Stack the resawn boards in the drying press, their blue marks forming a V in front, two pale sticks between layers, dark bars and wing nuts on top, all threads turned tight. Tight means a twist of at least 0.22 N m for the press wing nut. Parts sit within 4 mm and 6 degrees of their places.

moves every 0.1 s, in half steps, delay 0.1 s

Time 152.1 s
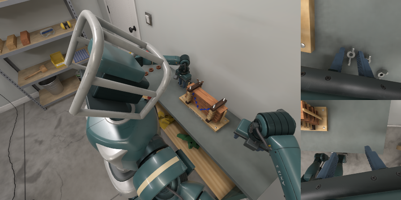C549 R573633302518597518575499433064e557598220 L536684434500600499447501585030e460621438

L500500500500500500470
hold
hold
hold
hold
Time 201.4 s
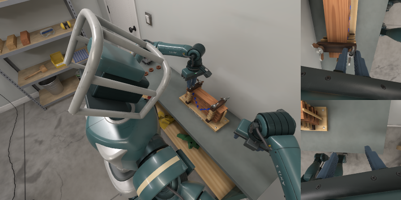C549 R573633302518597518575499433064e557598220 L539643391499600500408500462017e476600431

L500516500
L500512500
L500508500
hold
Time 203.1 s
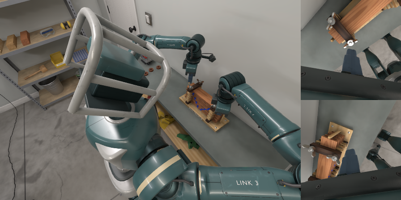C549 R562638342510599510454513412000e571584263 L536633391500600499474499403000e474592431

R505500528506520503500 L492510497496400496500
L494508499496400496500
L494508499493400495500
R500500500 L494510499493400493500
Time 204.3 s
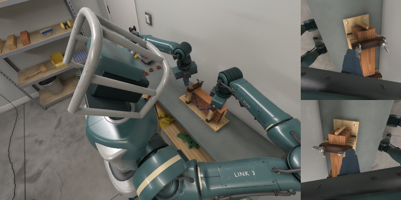C549 R562639349510599513439516423000e571584269 L532638391517599502597483519000e463590436

hold
hold
R500508500500502498500 L500510502
R502516500 L500520502
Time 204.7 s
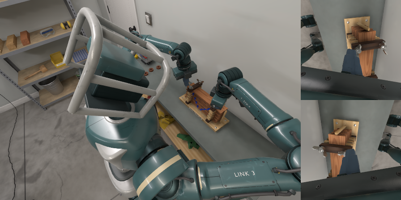C549 R563639349510599513439516423000e571584269 L532638390517598502595483524000e463590436

R500520500 L500524500
R498518502 L500520504
R479512510 L506512524
R458506520 L516506545
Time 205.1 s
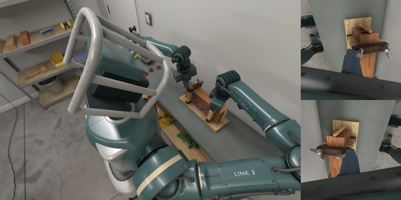C549 R562643349511599513438517423000e572585269 L532643391517598502595483524000e463592436

R460502540 L536502543
R481500556 L552500523e531496487
R513500557 L558500495
R537500547502500502500 L549500469
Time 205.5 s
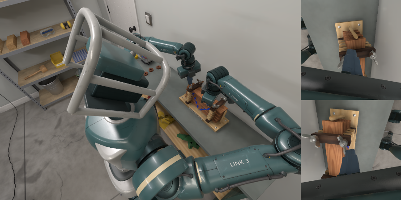C549 R557643358511599513438517423000e571584278 L541643398517599502595483524000e465593436

R552500523 L527500447500500500500
R560500496 L504500439
R553502469 L479500444
R537500450 L458500458
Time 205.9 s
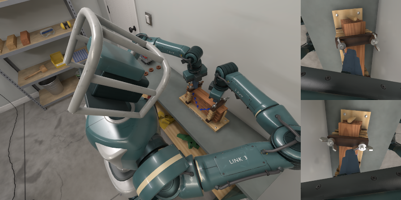C549 R567643361510599514438517423000e571586281 L545643388517599502595483524000e473591431

R509500443 L442500485
R483500443 L439500510
R460500458 L453500537
R445502475 L473500553
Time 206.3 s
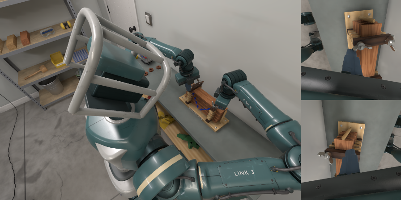C549 R567644350510599514438517423000e572587270 L533643386517598502595483524000e468591434

R442500505e496484518 L497502558
R447500531 L521502556
R466500549 L546502538
R489502557 L558500517
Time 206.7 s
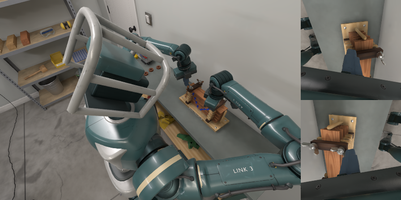C549 R556644352511598514438517423000e571585272 L535644397517599502595483524000e461593437

R519500556 L557500489
R540500544 L547500463e552490473
R554500521 L525500445e542488476
R560500494 L502500440e527490483
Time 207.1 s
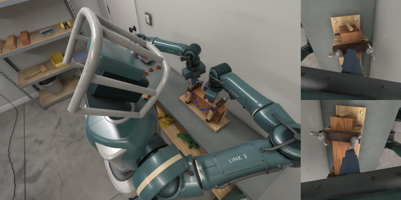C549 R561644363510599513438517423000e571586282 L545644394517599502596483524000e471592433

R551500467 L477500444
R535500448 L454500460
R506502441 L443500487
R481502444 L441500512
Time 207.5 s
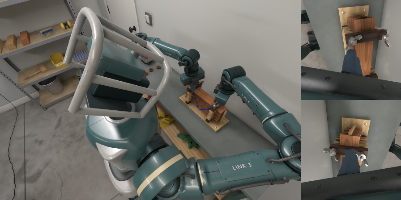C549 R570644355510599514438517423000e572587275 L539644384517599502596483524000e473591432

R460502460 L455500538
R446500479 L473502553
R442500507e494482523 L499502558
R447500533 L523502556
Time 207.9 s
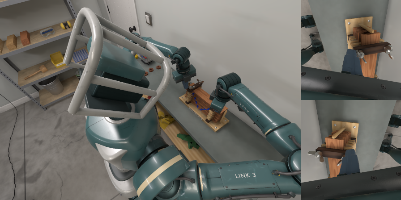C549 R561644348510598514438517424000e572587268 L532644392517598502595483524000e462592437

R467500551 L548500538
R492500559 L560500514
R521500554 L557500487
R542500542 L547500461
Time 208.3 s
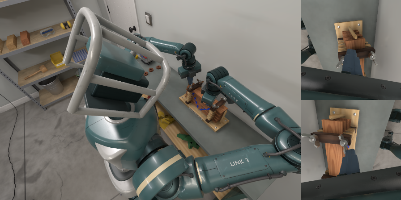C549 R557644359510599513438517423000e571584279 L541644398517599502596483524000e465593436

R556500519 L523500446
R560500492 L501500442
R549502465 L473500446e503484494
R533502449 L452500462e482486506
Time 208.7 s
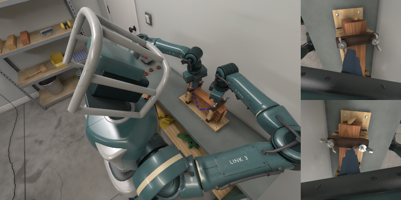C549 R568644361510599513438517423000e571586281 L544644387517599502595483524000e474592431

R505500441 L443500489
R479500444 L441500514
R458500460 L455500538
R446500481 L475500553
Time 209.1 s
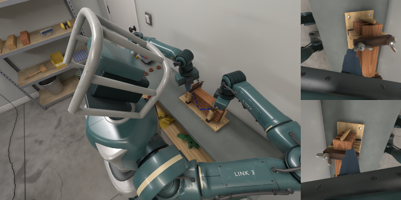C549 R567644349510599514438517423000e572587269 L533644386517598502595483524000e467591434

R445500509 L501502558
R451500531 L521502554
R468502543 L540502536
R486502545 L546500516
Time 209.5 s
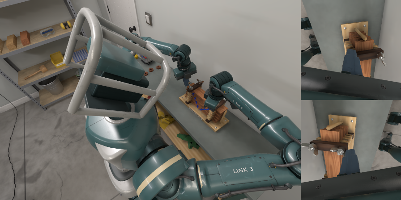C549 R557644352511599514438517423000e572586272 L535644397517599501596483524000e461593437

R501500534 L536500503
R510496519 L520496494
R509478507 L507480493
R515462505e494478497 L508464495
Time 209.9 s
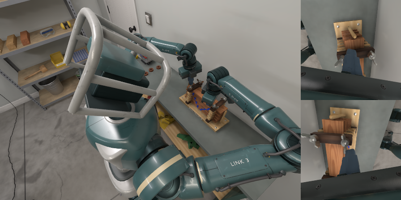C549 R557644358510599513438516423000e571586279 L541644398517599502596483524000e466593435

R540470502 L528470499
R569490504 L550490501
R583500506 L542516502
R579504507 L520528502
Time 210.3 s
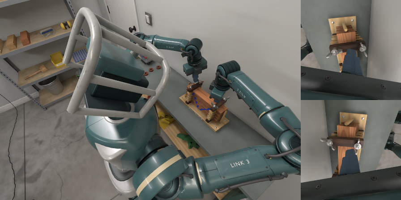C549 R567639359510599514438517423000e571584278 L548639397517599502596483524000e471591433

R551516505 L504522502
R524528502
R508522501
R502510500
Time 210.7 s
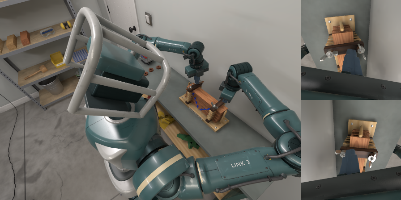C549 R576643359510599513438517423000e572587278 L549643397517599502595483524000e473593432

hold
hold
R481500516 L494500525
R467502535 L493502549
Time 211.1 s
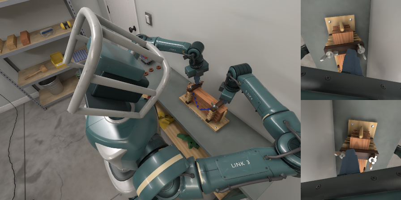C549 R576643359510599514438517423000e572588277 L549643398517598502596483524000e473593432

R475502553 L509502557
R499500558 L533502549
R529500550 L552502523
R549502534 L558502499
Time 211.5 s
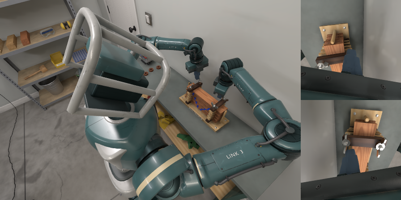C549 R574643370510599513438517423000e570588287 L553643408517599502596483524000e471594433

R557502505 L550500471
R556500479 L536500450
R542500456 L508500441
R523500442 L486500441e503484494
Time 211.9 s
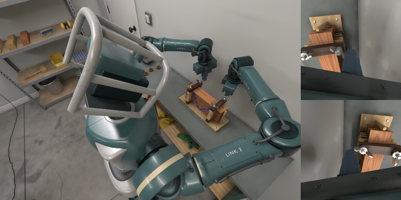C549 R584643369510599513438517423000e570590289 L561643401517599502595483524000e480594427

R490500441 L460500458e481486510
R467500451 L444498477
R449500473 L440500504
R441500495 L450500529
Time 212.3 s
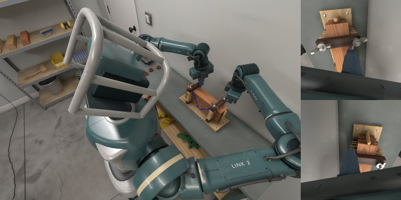C549 R581644358510599514438517423000e572589278 L553643394517598502595483524000e478592429

R444500523 L468500549
R458500544e490488545 L490500559
R481500556 L515500557
R507500558 L538502545
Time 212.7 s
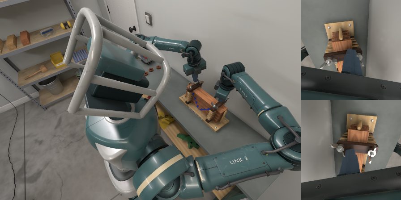C549 R572644364511599513438517423000e571588281 L548643404517598502595483524000e469593434

R533502547 L556502521
R549502532 L560502498
R559502505 L550500471
R556500481 L534500451
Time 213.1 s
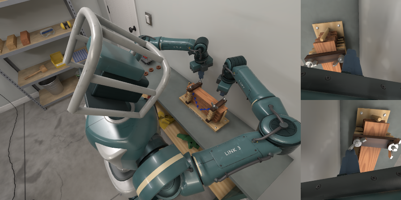C549 R579644372510599513438517423000e570589290 L559644407517599502596483524000e476594430

R542500456 L508500441
R521500442 L486500441
R490500441 L462500457
R467500451 L446498477
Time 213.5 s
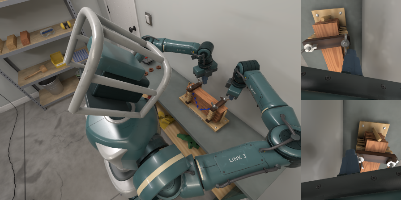C549 R585644363510599514438517423000e572590283 L559644396517598502595483524000e481593427

R451500470 L440500504
R441500494 L448500529
R444500521 L467502551
R458500544 L490502559
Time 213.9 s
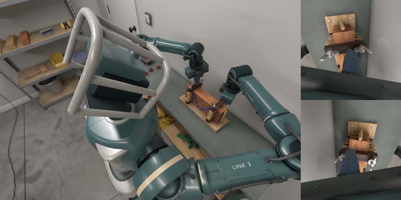C549 R575644359511598514438517424000e572589276 L548644398518598502595482524000e473593432

R481500558 L515502557
R508500560 L538500545
R533502547 L554500521
R549502532 L560500498
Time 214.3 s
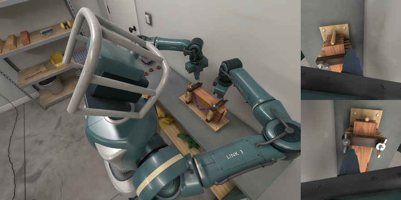C549 R573644370510599513438517423000e570588287 L552644408517599502596483524000e471594433

R559500505 L550502471
R556500479 L534502451
R542500456 L508500441
R521500444 L486500441e503484494
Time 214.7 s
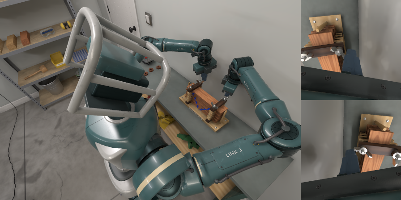C549 R584644369510599513438517423000e570590289 L561644401517599502595483524000e480594427

R493500442e509490443 L462500455e483488510
R467500451 L446500477e466494521
R451500468 L442500503
R443500493 L450500527
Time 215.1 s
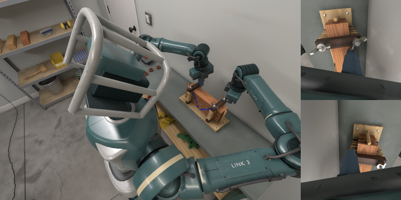C549 R581644358511598514438517424000e572589278 L553644394517598502595483524000e478592429

R448500521 L466500545
R456500540 L485500556
R475500551 L509500555
R497500553 L530500545
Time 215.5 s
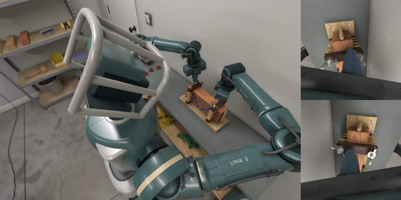C549 R572644363511599513438517423000e571588280 L547644403517598502595483524000e469593434

R522502546 L545502526
R536502537 L551502511
R546502522 L549500491
R551500503 L542500474
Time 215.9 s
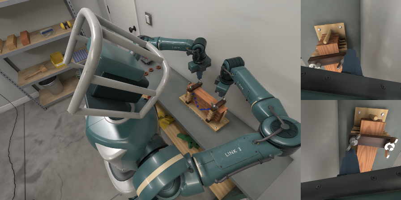C549 R577644372510599513438517423000e570589290 L556644408517599502595483524000e474594431

R546500482 L528500459
R537500468 L514500453
R524500460 L497500452
R510502455 L484500457
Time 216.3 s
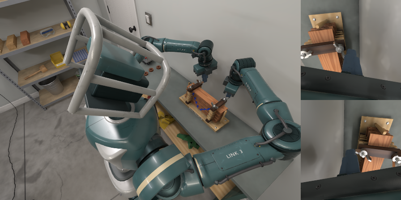C549 R585644368510599514438517423000e571590288 L561644400517599502595483524000e481594427

R494500454 L469500469
R480500460 L460500480
R469500469 L457500492
R462500479 L458500504
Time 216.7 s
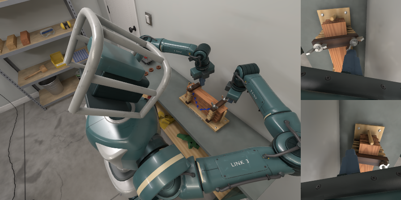C549 R583645360510599514438517423000e572590279 L554644394517598502595483524000e479593428

R459500496 L464500519
R459500510 L470500527
R469500515 L482500526
R483496512 L494498519
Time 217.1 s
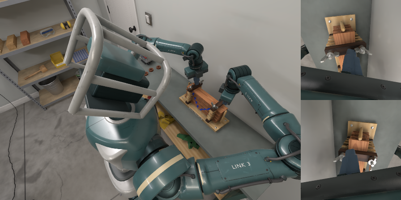C549 R576645359511598513438517424000e572589277 L548644397518598502595483524000e472593432

R489478507e495482507 L497484512
R482460502 L495468507
R459464490 L474466498
R437488474 L453482488
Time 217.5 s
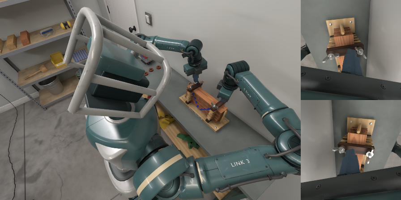C549 R572639360511599513438517423000e571586278 L547640399517598502595483524000e471592433

R427500467 L447498487e461490514
R429504469 L451508489
R454520480 L469522493
R481534494 L490530497
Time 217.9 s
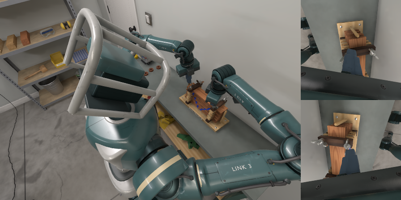C549 R558640354511598514438518423000e571584274 L536640397518598502595482524000e463590436

R498528500 L500524500
R500510500
hold
hold
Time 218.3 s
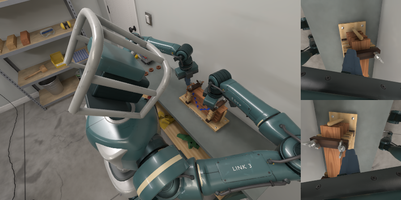C549 R557644353510599514438517423000e571585274 L536644397517598502595483524000e462592437

R502502526 L526502502
R505502548 L548502501
R519502550 L551504485
R535500535 L539502468
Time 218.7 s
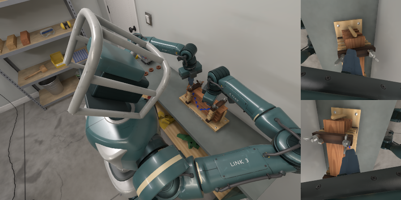C549 R558644359510599513438517423000e571586279 L542644397517599502596483525000e466592435

R548500516 L520500454
R550500495 L501498450
R544502476 L484498453
R535500465 L470500463
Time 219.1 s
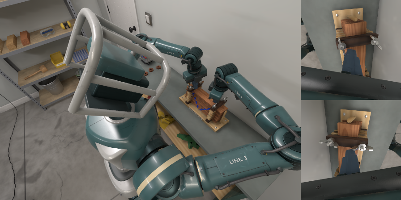C549 R567644361510599514438517423000e571587281 L544644388517599502595483524000e473592431

R520500456 L460500480
R502500454 L453500492
R486500455e500492460 L455500508
R474500462 L462502522
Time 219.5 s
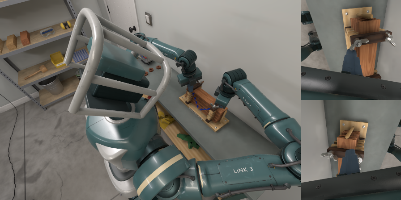C549 R569644353510598514438517423000e572588272 L536644384517598502595483524000e471591433

R465502473 L471502533
R461500488 L481502538
R466500501 L491500535
R475494510 L499498528
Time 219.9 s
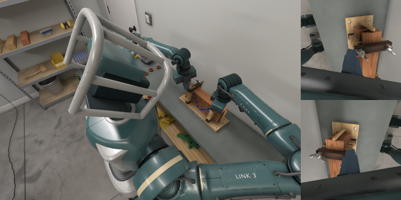C549 R563645348510599514438517424000e572587268 L532644390517598501596483524000e463592436

R485478509 L503482514
R495460509500492500527 L507468505500496504527
R499468508490464503500 L514468499498482516500
R503486512480434506500 L523480492493466529500
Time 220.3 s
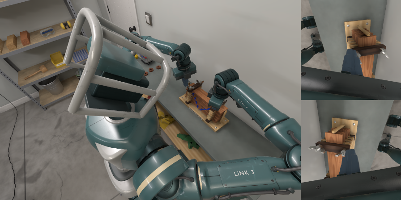C549 R561640349510599513442516420003e571585269 L532640393514599502595486527003e462591437

R505500516476416506500 L533492491492458525500e559482468
R506500518480410506500 L531498493497460512500
R506500518488408501500 L518500496500474504500
R508500517494410501500
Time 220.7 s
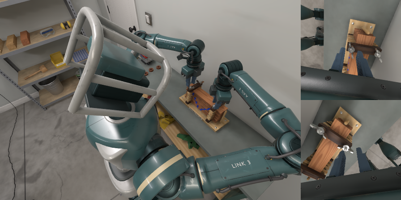C549 R562639352501600500497500400027e571586278 L538639391499600500585501552027e473588431

R507500515498424500500
R505500512500444500500
R503500506502470498500
hold
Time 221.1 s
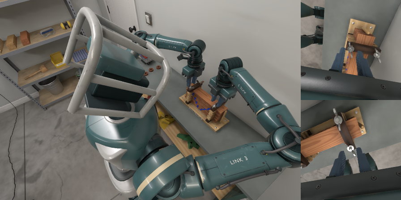C549 R563639355501600499545499411027e571588282 L538639391499600500584501554027e474588430

hold
hold
R500518500500500502500 L502518500500496498500
R500536500 L502536500498492498500
